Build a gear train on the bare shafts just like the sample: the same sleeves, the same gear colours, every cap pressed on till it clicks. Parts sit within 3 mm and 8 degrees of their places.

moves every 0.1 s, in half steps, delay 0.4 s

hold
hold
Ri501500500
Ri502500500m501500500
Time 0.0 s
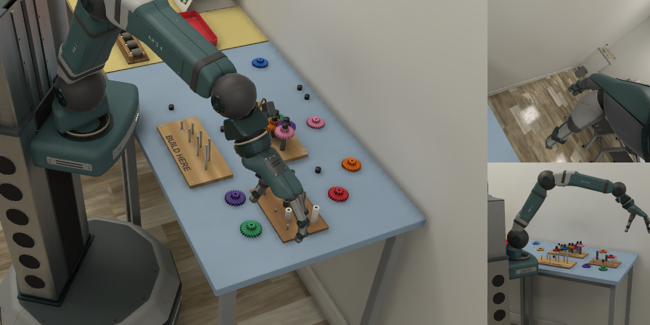C542 R524714444499600499570500429096t515488623i524605624m506606625e440653526

Rm502500500
Rm502500500
hold
Ri501500500
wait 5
Re501492498
hold
R500502500e501484498
Re501482498
Re501480498
Re501482498
Re502480496
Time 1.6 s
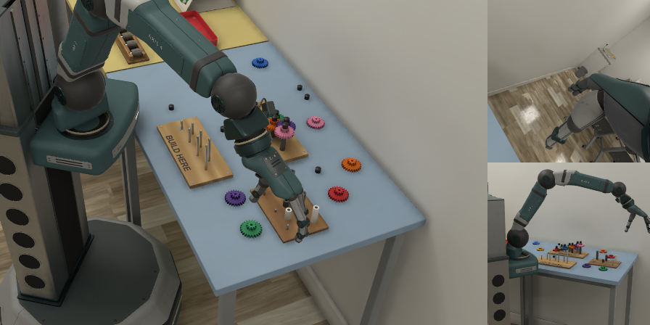C542 R524714444499600500570500429096t515488623i524605624m506606625e440652526

Re504476497
Re504474497
Re505472496
Re505472496
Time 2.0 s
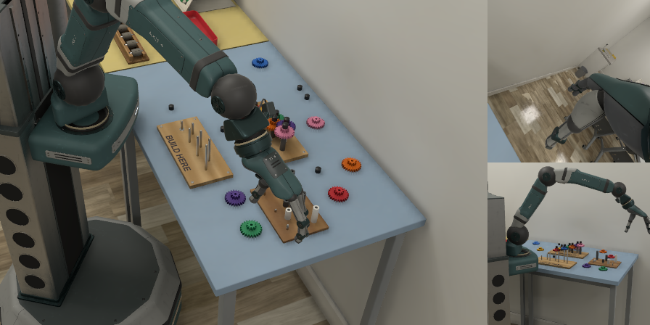C542 R524714444499600499570500429096t515488623i524605624m506606625e441648525

Re506470494
R500502500e506470494
Re507468492
Re507466492
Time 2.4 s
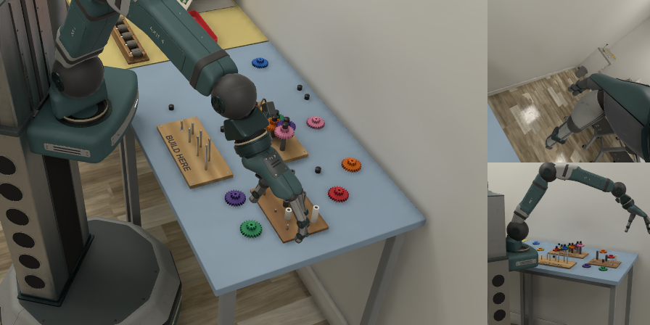C542 R524714444499600499570500429096t515488623i524605624m506606625e442643525

Re507464492
Re509464491
Re510464490
Re510464490
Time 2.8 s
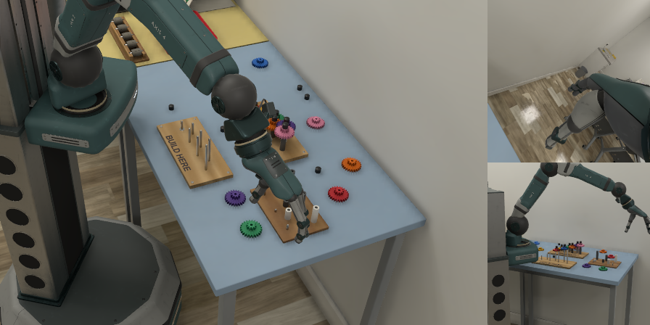C542 R524714444499600500570500429096t515488623i524605624m506606625e443637523

Re510466490
Re510468490
Re510468490
Re511468488
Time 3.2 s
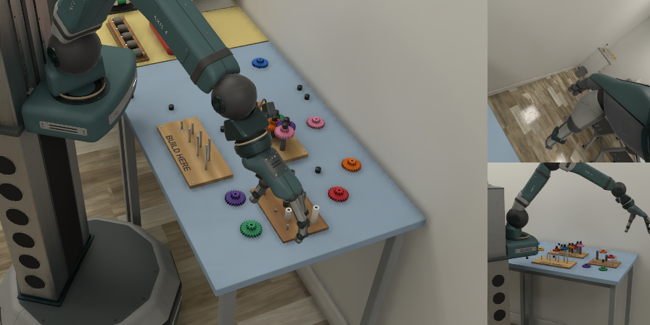C542 R524714444499600499570500429096t515488623i524605624m506606625e445629522

Re511468488
Re511470488
Re511470488
Re512470486
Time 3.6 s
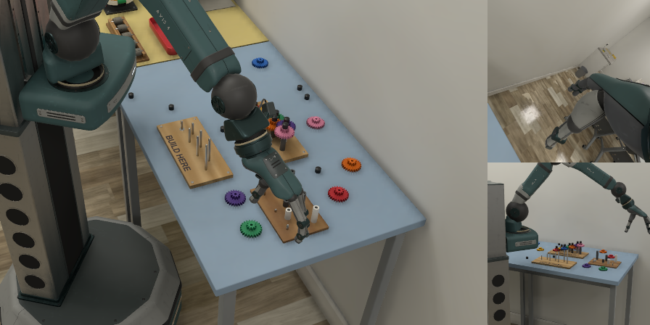C542 R524714444499600499570500429096t515488623i524605624m506606625e447622519

Re512470486
Re512472486
Re512474486
Re512474486
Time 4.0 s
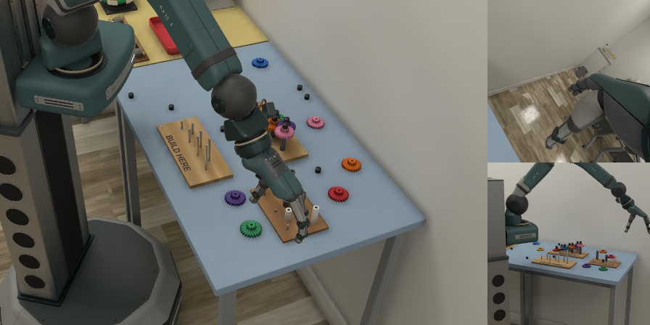C542 R524714444499600500570500429096t515488623i524605624m506606625e449616517

Re512474486
Re514474487
Re514476487
Re514476487
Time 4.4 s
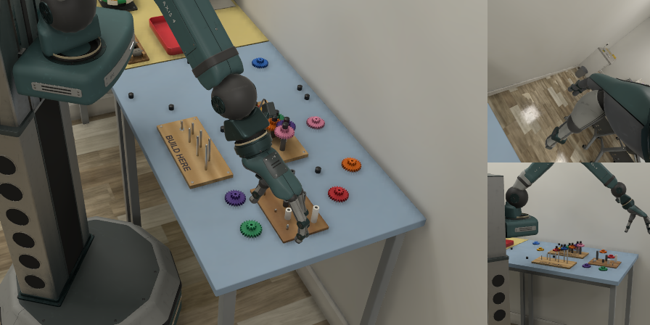C542 R524714444499600500570500429096t515488623i524605624m506606625e452610514

Re514476487
Re515478485
Re514478487
Re512480486
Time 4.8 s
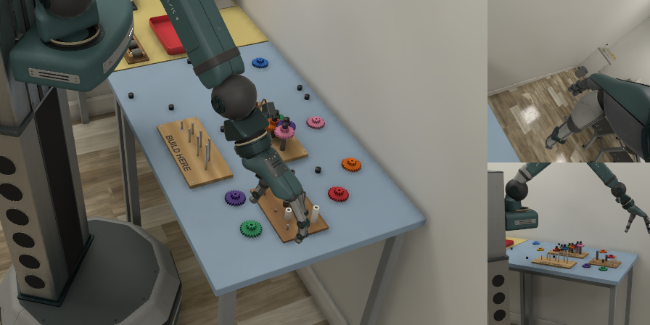C542 R524714444499600500570500429096t515488623i524605624m506606625e455605511

Re512480486
Re512480486
Re512480486
Re512482486
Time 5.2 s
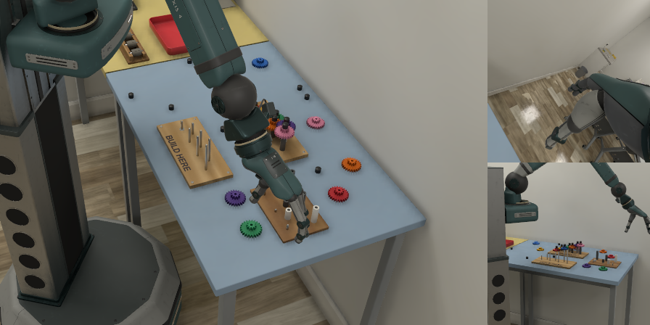C542 R524714444499600500570500429096t515488623i524605624m506606625e458600508

Re512482486
R500498500e510486490
Re509488491
Re507490492
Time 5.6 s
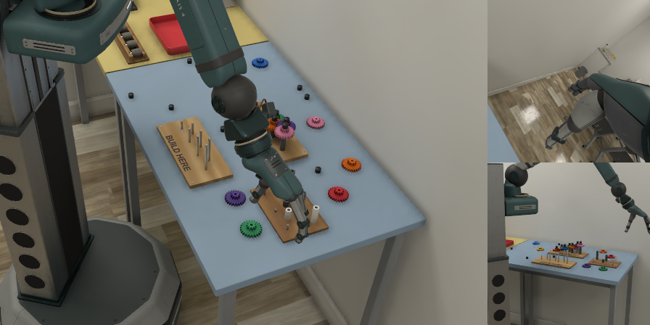C542 R524714444499600500570500429096t515488623i524605624m506606625e460596505

Re507490492
Re506492494
Re506492494
Re505492496
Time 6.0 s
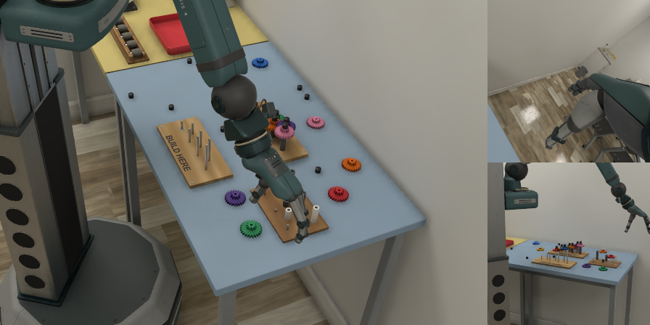C542 R524714444499600500570500429096t515488623i524605624m506606625e463594503

hold
Re504496497
hold
R500496500e502494496
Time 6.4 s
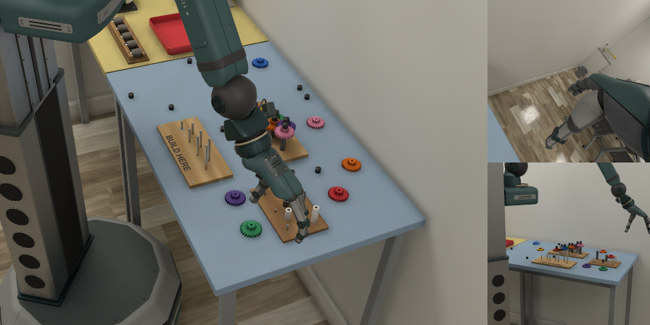C542 R524714444499600499570500429096t515488623i524605624m506606625e464592501

hold
R500498500
hold
hold
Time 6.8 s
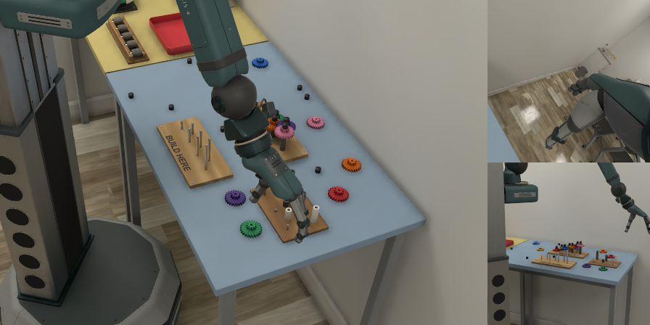C542 R524714444499600500570500429096t515488623i524605624m506606625e465591500

hold
B498500497
B490500487
B477501471
R494496499 B465501454
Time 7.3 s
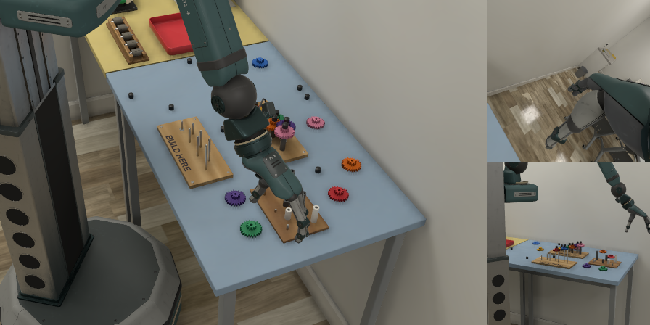C542 R524714444499600499570500429096t515488623i524605624m506606625e465591500

R492496498 B456502442
R496498500 B449503433
B444504427
B444504428
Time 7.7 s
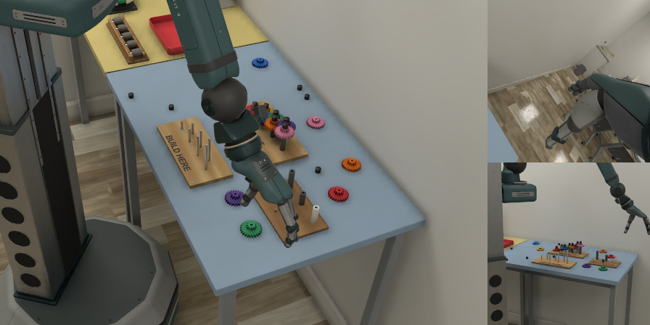C542 R516714440499600499567500426096t515488623i524605624m506606625e459591499

B448503433
B454503441
B463502452
B474501467
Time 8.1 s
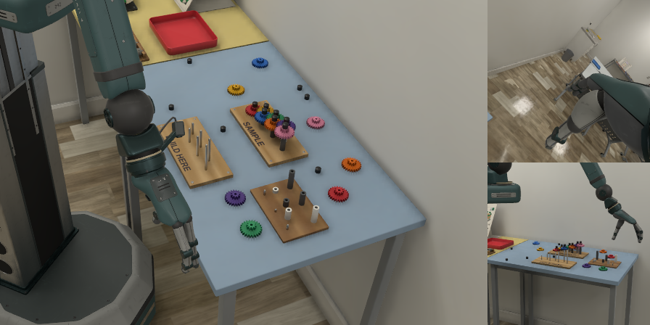C542 R472714426499600500552500415096t515488623i524605624m506606625e427591494

R503500499 B486501484
B499500491
R505502498 B511500486
B521500473
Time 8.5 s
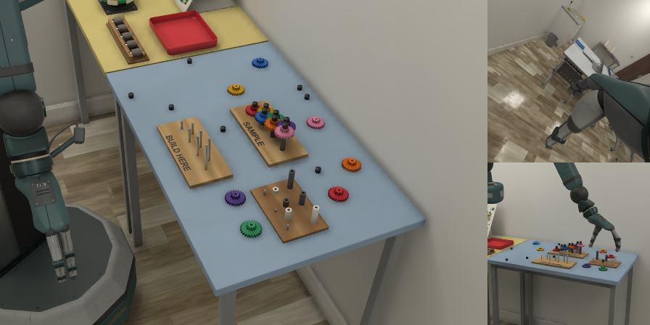C542 R428714420499600500536500407096t515488623i524605624m506606625e397591495

R500502496 B530499458
B538498445
R498500499 B546498435
R499502497 B551497430
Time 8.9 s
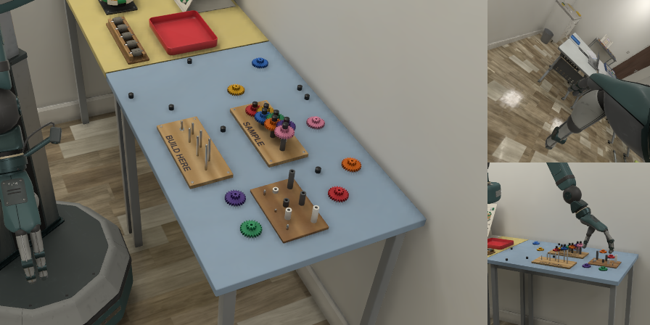C542 R421714419499600500532500405096t515488623i524605624m506606625e392591495

B555496424
B558496420
B558496422
B557496422
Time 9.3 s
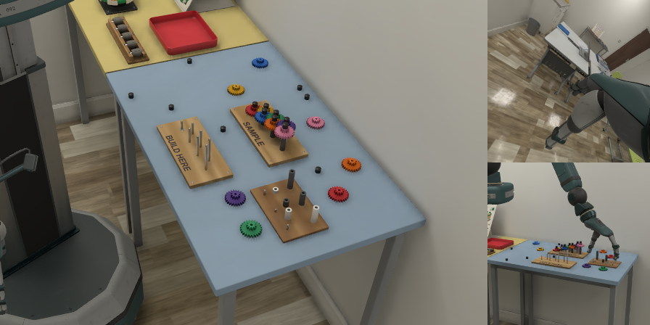C542 R409714402499600500519500402096t515488623i524605624m506606625e392591481

B553496426
B549497434
B542497443
B535498453
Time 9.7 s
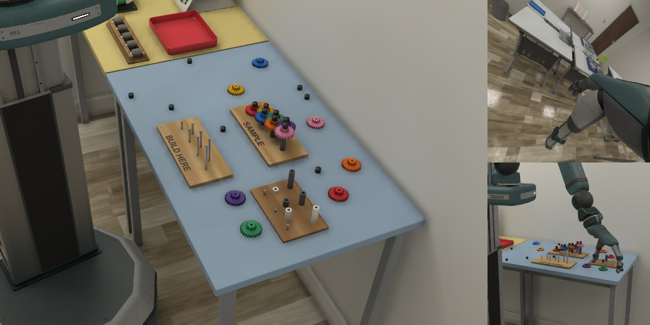C542 R387714378499600500496500400096t515488623i524605624m506606625e387591459

R501498503 B526499466
R501498503 B516499481
R501498503
R501498503 B501499503
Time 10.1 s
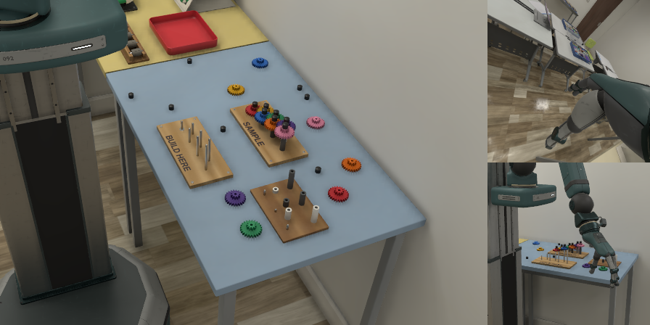C542 R363714362499600500477500403096t515488623i524605624m506606625e379591442

B499499512
B500499520
B500499527
R503500499 B500499535
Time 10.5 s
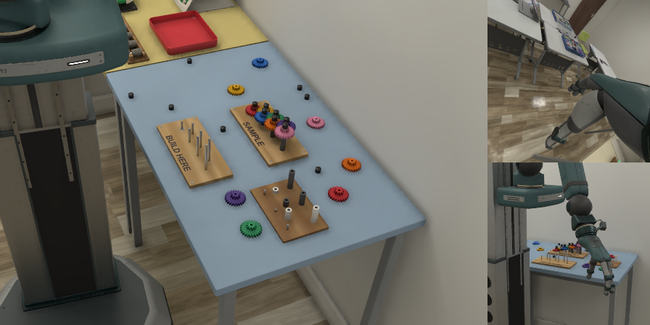C542 R354714357499600501470500405096t515488623i524605624m506606625e376591436

B500499543
B500499549
B500499555
R502500501 B500499562
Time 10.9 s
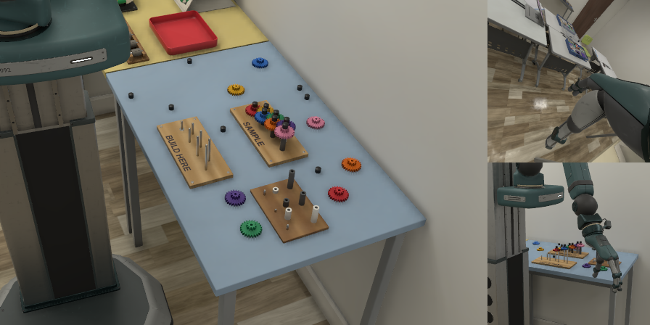C542 R362714356499600500475500403096t515488623i524605624m506606625e380591435

B500499567
B500499572
B500499576
R501500498 B500499580
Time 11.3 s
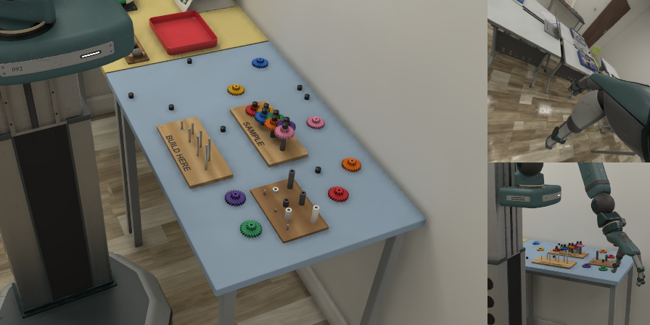C542 R386714353499600500488500401096t515488623i524605624m506606625e392591434

B501499583
R502500501 B501499585
B501499587
B500499587
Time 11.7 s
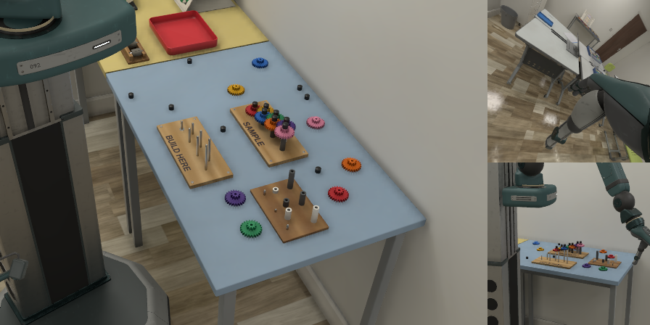C542 R421714355499600500509500400096t515488623i524605624m506606625e410591436

B500499588
B501499586
B501499586
B501499584
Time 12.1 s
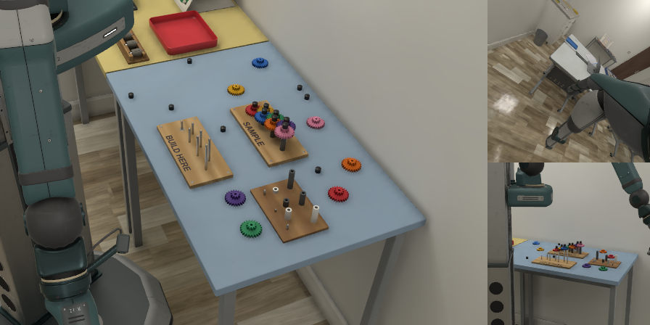C542 R460714366499600500533500406096t515488623i524605624m506606625e431591442

B501499582
B501499576
B501499573
B501499568
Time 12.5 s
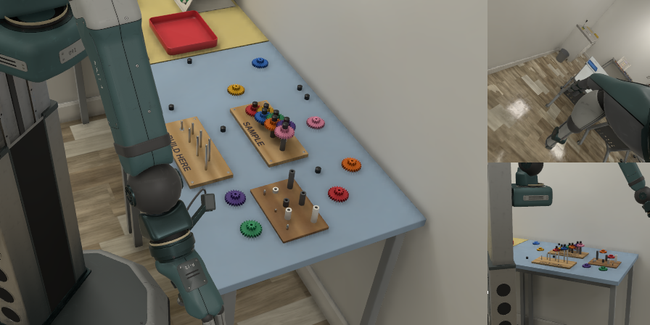C542 R497714387499600500555500417096t515488623i524605624m506606625e449591453

B501499563
R500498500 B501499557
B501499550
R498500499 B501499543
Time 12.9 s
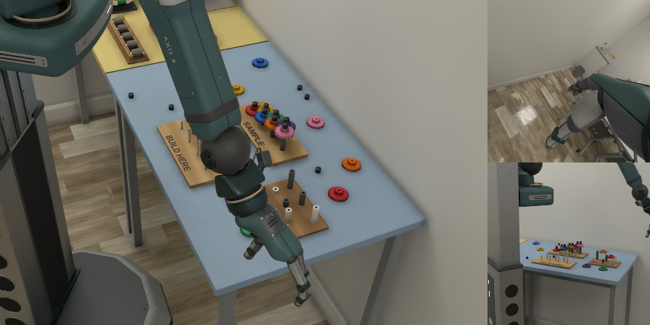C542 R524714414499600500573500431096t515488623i524605624m506606625e463591468

B501499537
B501499529
R501500498 B500499521
B500499513
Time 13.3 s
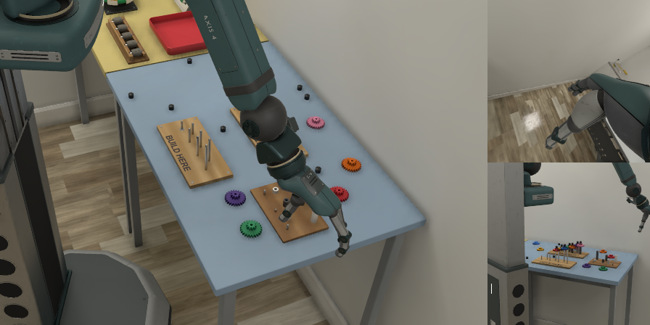C542 R540714437500600499583500445096t515488623i524605624m506606625e471591480

R499500497
hold
R500500500
hold
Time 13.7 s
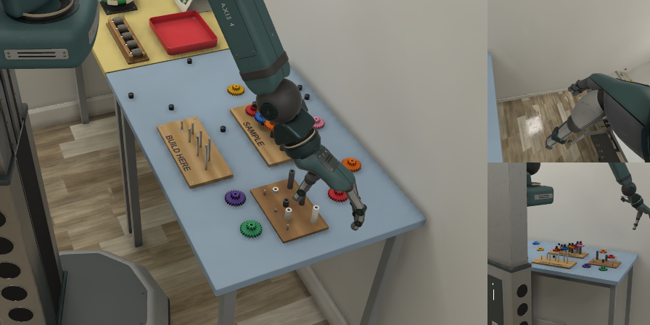C542 R547714451500600499588500452096t515488623i524605624m506606625e474591487

hold
R499504506t500511501i500485501m500488500 B500500500
R500508513500498500500
R499516527501496503500t500513501i500487500m500488500
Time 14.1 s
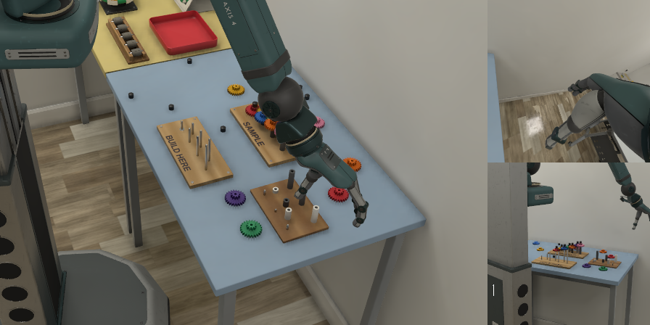C542 R548714451499600499588500453096t515488623i524605624m506606625e475591487

R499524540501494503500t500512500i500490500m500488500
R496534557501492503500t500512500i500488500m500488500
R494542570501490503500t500512500i500488500m500488500
R495546581501486503500t500511500i500489500m500488500
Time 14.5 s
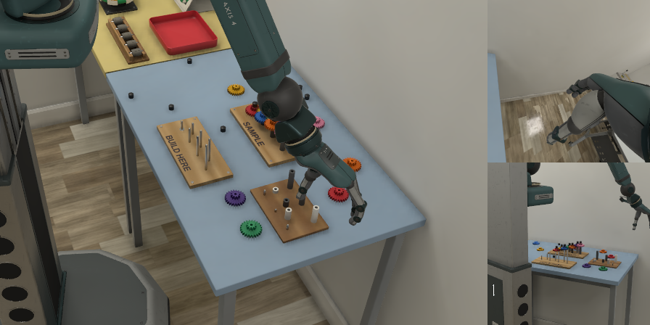C542 R548715453500600499589500453085t515496624i524593626m506598625e475591488

R493550589502486501500t500511500i500488500m500488500
R491550593502484501500t500510500i500488500m500488500
R491550593500484500500t500510500i500494500m500488500
R490550595501484498500t500510500i500495500m500495500
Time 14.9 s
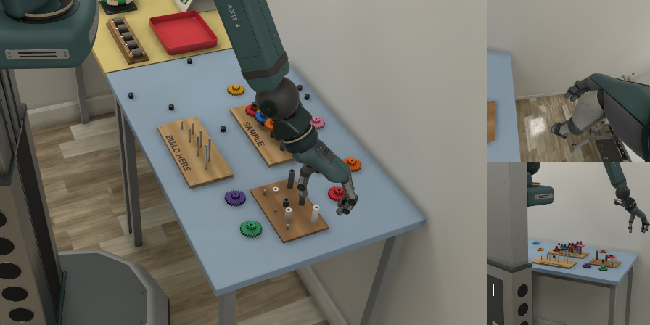C542 R547721463498600500591502459058t515510624i524580625m506584625e478593491

R490548595501484498500t500503500i500497500m500495500
R492548595501482498500t500504500
R492548595499482497500t500502499i500498499m500497499
R492548595499482497500t501509498i499495499m500495498
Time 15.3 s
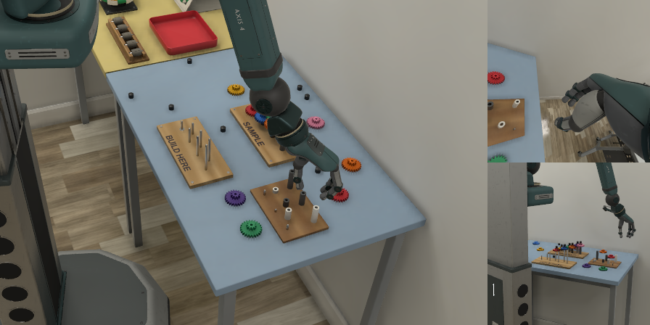C542 R545732482497600500595503469032t515522625i524567626m506569626e483598498

R490548595501482498500t500502500i499500500m501500500
R491546588501482498500i500501501m500501501
R492544582501484498500m500502501
R495536568501486498500
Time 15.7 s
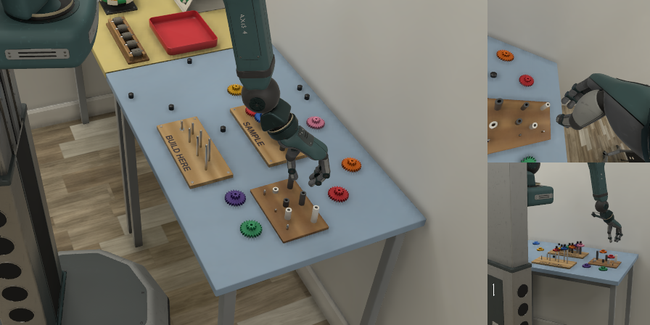C542 R543742501498600500598502481022t515527624i524564625m506565625e489605508

R496528554501490498500
R498518538501492498500
R498512524
hold
